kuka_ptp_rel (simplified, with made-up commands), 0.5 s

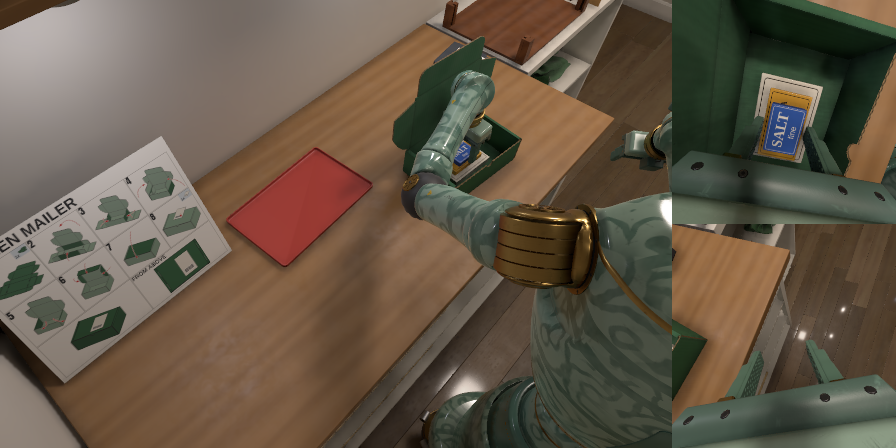R joints 27 -10 -22 113 38 -139 73, 499 -97 142, 52 -3 -86, -8 -100 -1, 60. L joints 51 28 -36 75 85 -116 19, 567 260 55, 11 -9 -99, -67 -74 -1, 56. Torso joints 381. Base. Camera -365 469 989, 58 7 -81, 11 -99 0

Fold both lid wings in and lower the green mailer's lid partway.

L: PTP_REL {A1 1.99, A2 0.90, A3 -0.21, A4 2.04, A5 4.26, A6 -4.43, A7 3.88}
